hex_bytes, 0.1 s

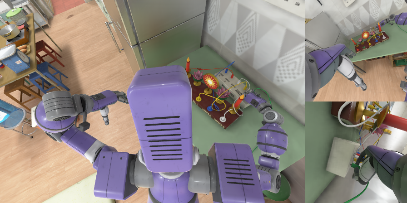R 487 843 500, 49 34 81, -86 0 52, 1, tips 17 35 105, 20 57 108, 6 45 62, -10 44 55. L -229 495 259, 1 100 0, -64 1 -77, 96, tips 15 12 123, 21 -106 124, 4 -106 125, -13 -107 122. Base. Camera 924, -14 85 50, 99 17 0

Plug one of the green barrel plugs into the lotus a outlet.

813809808800800800FEC800800800800800800800800800800800800800800800800800800000800800800800800800800800800800800800800800800
